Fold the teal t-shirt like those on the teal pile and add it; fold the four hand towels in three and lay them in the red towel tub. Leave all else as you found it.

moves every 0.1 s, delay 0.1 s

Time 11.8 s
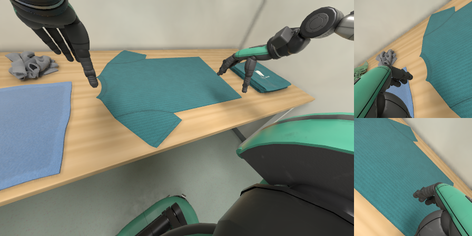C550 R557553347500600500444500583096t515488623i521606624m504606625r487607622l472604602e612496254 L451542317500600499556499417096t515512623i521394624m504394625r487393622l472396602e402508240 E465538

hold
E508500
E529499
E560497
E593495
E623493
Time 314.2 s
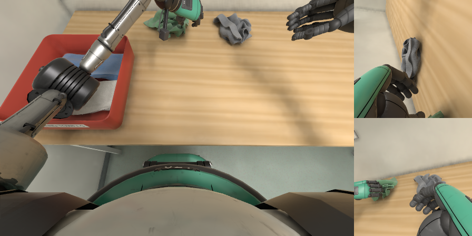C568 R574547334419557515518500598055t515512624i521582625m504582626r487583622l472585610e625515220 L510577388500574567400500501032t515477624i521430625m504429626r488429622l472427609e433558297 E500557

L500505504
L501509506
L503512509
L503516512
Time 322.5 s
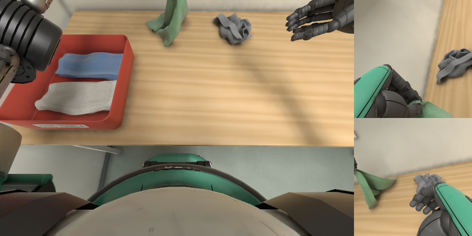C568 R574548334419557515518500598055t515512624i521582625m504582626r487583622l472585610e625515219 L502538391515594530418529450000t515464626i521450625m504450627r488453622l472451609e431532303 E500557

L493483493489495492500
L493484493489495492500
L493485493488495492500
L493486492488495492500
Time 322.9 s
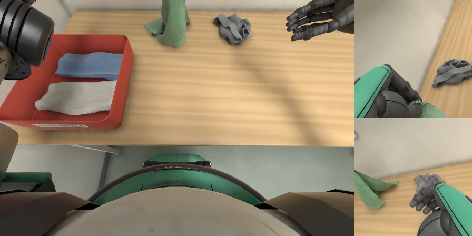C568 R574548334419557515518500598055t515512624i521582625m504582626r487583622l472585610e625515219 L500532388524596516426529440000t515464626i521450625m504450627r488453622l472451609e430529303 E500557

L493485492489495492500
L493486492489495492500
L492486492489495492500
L493488492489495492500t502480493
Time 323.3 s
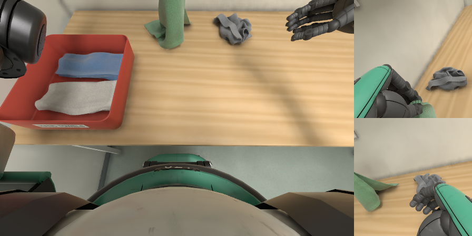C568 R574548334419557515518500598055t515512624i521582625m504582626r487583622l472585610e625515219 L497525383536593500435525428000t515464626i521450625m504450627r488453622l472451609e428527303 E500557

L493488492489495493500
L493489492488496492500e494496499
L492487490489495492500
L489483484490492494500
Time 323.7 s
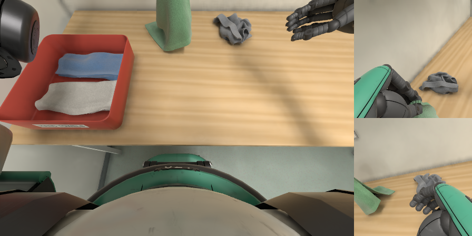C568 R574548334419557515518500598055t515512624i521582625m504582626r487583622l472585610e625515219 L495521380545589490442521421000t515464626i521450625m504450627r488453622l472451609e426527303 E500557

L487479478491490496500
L486477475491490496500
L486478473491490496500
L485480472491489496500
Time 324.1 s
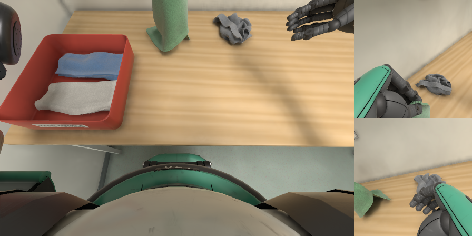C568 R574547334419557515518500598055t515512624i521582625m504582626r487583622l472585610e625515219 L490512372553583485454513412000t515464626i521450625m504450627r488453622l472451609e418527301 E500557

L486482473491489497500
L487486475492491497500
L490489479493493497500
L493494485495495498500
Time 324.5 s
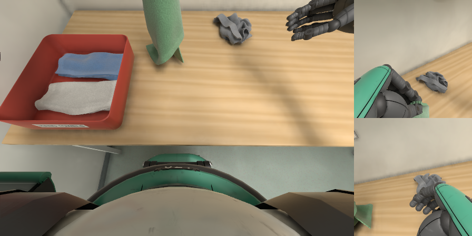C568 R574547334419557515518500598055t515512624i521582625m504582626r487583622l472585610e625515220 L484504360561578484470503405000t515464626i521450625m504450627r488453622l472451609e409527296 E500557

L496497491497497499500
hold
L500499499
hold
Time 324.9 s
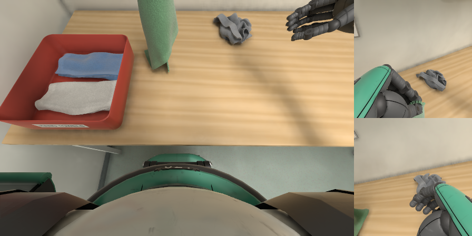C568 R574547334419557515518500598055t515512624i521582625m504582626r487583622l472585610e625515219 L483503357563576484475500403000t515464626i521450625m504450627r488453622l472451609e407527296 E500557

hold
hold
R500496499e500497499 L500495499e500496499
R500488499e500491499 L500488498e504491499
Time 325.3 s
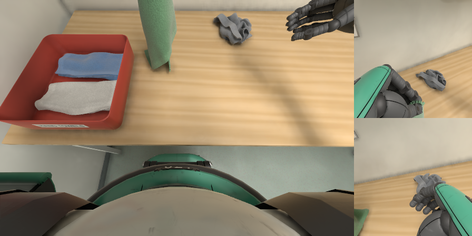C568 R574547334419557515518500598055t515512624i521582625m504582626r487583622l472585610e625515219 L483503357562576483474500403000t515464626i521450625m504450627r488453622l472451609e407527296 E500557

R500480498e501484498 L500479497501500500500e508485498
R500475498501500500500e502480499 L499474497e510480497
R500471499e502477499 L499471498e511476497
R500474499e501478500 L500474500e510476497
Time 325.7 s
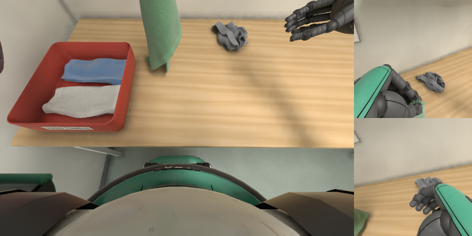C566 R574547337419557515518499598055t515512624i521582625m504582626r487583622l472585610e625515222 L483502359562576484474501403000t515464626i521450625m504450627r488453622l472451609e411527298 E500557

R500478500e501480500 L500478501e508478497
R499481501e501481501 L500481501e506480496
R499480501e501481501 L500481501e506480496
R500480500e501481501 L500480500e506479496
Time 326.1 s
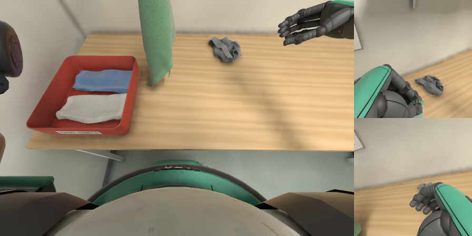C564 R574547340419557515518499598055t515512624i521582625m504582626r487583622l472585610e625518226 L483503363562577484474501403000t515464626i521450625m504450627r488453622l472451609e414530301 E500557

R500479500e501480501 L500479500e506478496
R500479500e501479501 L500479500e507478496
R500480500e501478501 L500480501e507479497
R500484500499500500500e500478501 L500484502e507482497
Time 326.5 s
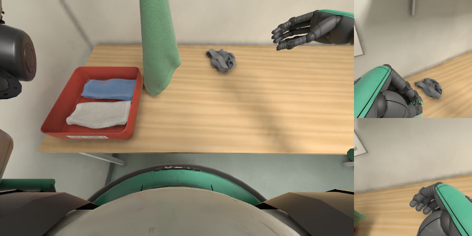C562 R574549344419557515518499598055t515512624i521582625m504582626r487583622l472585610e626520230 L483504367562577484474501403000t515464626i521450625m504450627r488453622l472451609e416531303 E500557

R500489501e500483502 L500490502499500500500e506488498
R500496501 Le504496499
hold
hold
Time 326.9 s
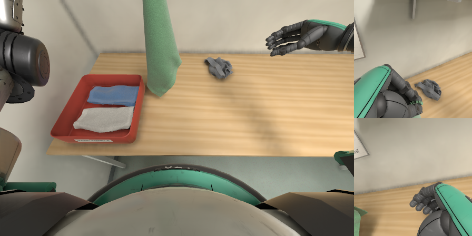C560 R574552347419557515518500598055t515512624i521582625m504582626r487583622l472585610e626521233 L483508370562576483474500403000t515464626i521450625m504450627r488453622l472451609e419534304 E500557

L500499500
hold
R500499499
hold
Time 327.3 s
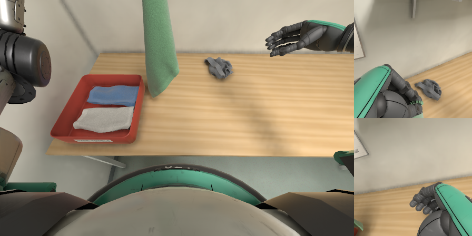C561 R574552347419557515518500598055t515512624i521582625m504582626r487583622l472585610e626521233 L483508370562576483474500403000t515464626i521450625m504450627r488453622l472451609e419534304 E500557

hold
hold
hold
hold
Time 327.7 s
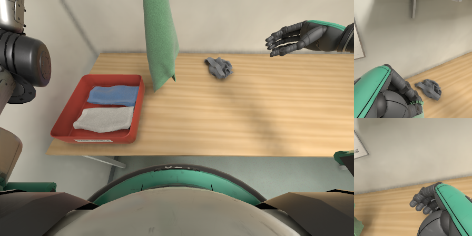C561 R574552347419557515518500598055t515512624i521582625m504582626r487583622l472585610e626521233 L483508370562576483474500403000t515464626i521450625m504450627r488453622l472451609e419534304 E500557

hold
hold
hold
hold
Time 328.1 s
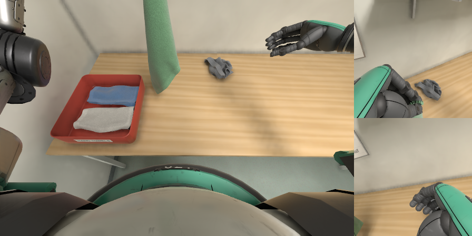C561 R574552347419557515518500598055t515512624i521582625m504582626r487583622l472585610e626521233 L483508370562576483474500403000t515464626i521450625m504450627r488453622l472451609e419534304 E500557

hold
hold
hold
hold
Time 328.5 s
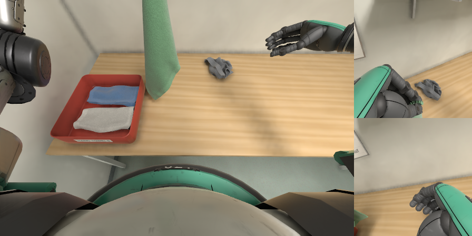C561 R574552347419557515518500598055t515512624i521582625m504582626r487583622l472585610e626521233 L483508370562576483474500403000t515464626i521450625m504450627r488453622l472451609e419534304 E500557

hold
hold
hold
hold
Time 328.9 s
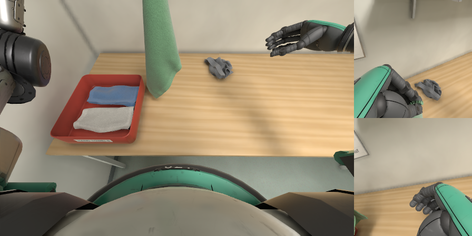C561 R574552347419557515518500598055t515512624i521582625m504582626r487583622l472585610e626521233 L483508370562576483474500403000t515464626i521450625m504450627r488453622l472451609e419534304 E500557

hold
hold
hold
hold
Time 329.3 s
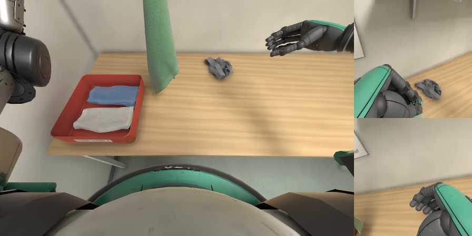C561 R574552347419557515518500598055t515512624i521582625m504582626r487583622l472585610e626521233 L483508370562576483474500403000t515464626i521450625m504450627r488453622l472451609e419534304 E500557

hold
hold
hold
hold
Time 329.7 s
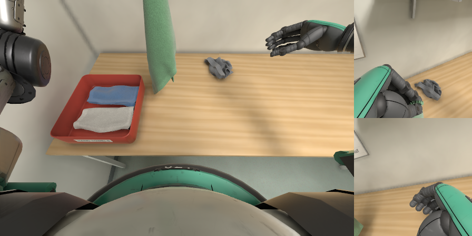C561 R574552347419557515518500598055t515512624i521582625m504582626r487583622l472585610e626521233 L483508370562576483474500403000t515464626i521450625m504450627r488453622l472451609e419534304 E500557

hold
hold
hold
hold
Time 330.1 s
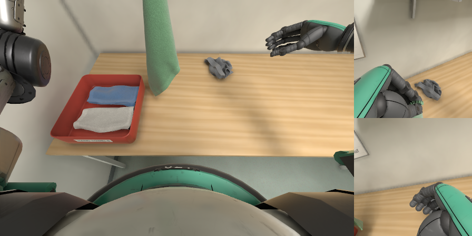C561 R574552347419557515518500598055t515512624i521582625m504582626r487583622l472585610e626521233 L483508370562576483474500403000t515464626i521450625m504450627r488453622l472451609e419534304 E500557

hold
hold
hold
R498503500t500503500i500499500m500499500r500497500l500497500
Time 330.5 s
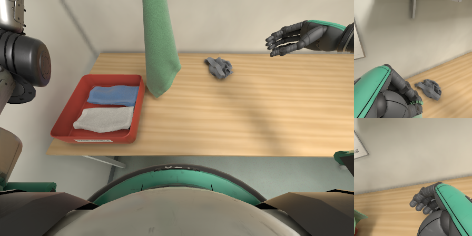C561 R574552347419557515518500598055t515512624i521582625m504582626r487583622l472585610e626521233 L483508370562576483474500403000t515464626i521450625m504450627r488453622l472451609e419534304 E500557

R496508501500501501500t500507500i500497500m500498500
R491516502500501503500t500502500i500499500m500499500
R487523503501501504500t500506500i500497500m500498500
R483530503501502505500t500498500i500499500
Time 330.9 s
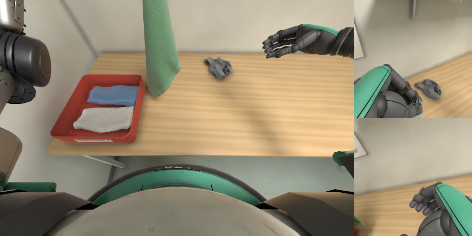C561 R571557347418555515519500598049t515516624i521580625m504581626r487580622l472582610e626523235 L483508370562576483474500403000t515464626i521450625m504450627r488453622l472451609e419534304 E500557

R480533504501502505500
R479534505501502506500t500497500
R478534506502503506500
R476533506502503506500
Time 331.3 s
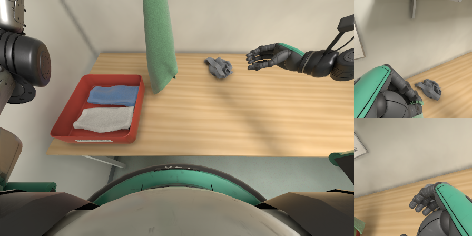C561 R564568349415549518521500598049t515515624i521579625m504579626r487580622l472582610e626527238 L483508370562576483474500403000t515464626i521450625m504450627r488453622l472451609e419534304 E500557

R474532506502502506500
R474530506501502506500
R474527506501503506500
R472524506501503506500
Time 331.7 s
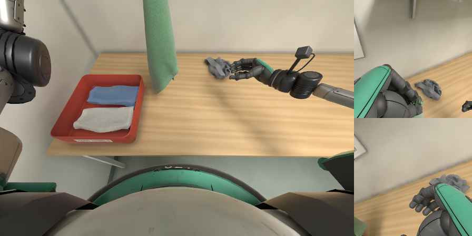C561 R552583353411539522524500597049t515514624i521579625m504579626r487580622l472582610e624541247 L483508370562576483474500403000t515464626i521450625m504450627r488453622l472451609e419534304 E500557

R470524507502503506500
R467522509502503506500
R466521509502503505500
R466519510502503505500e480534513
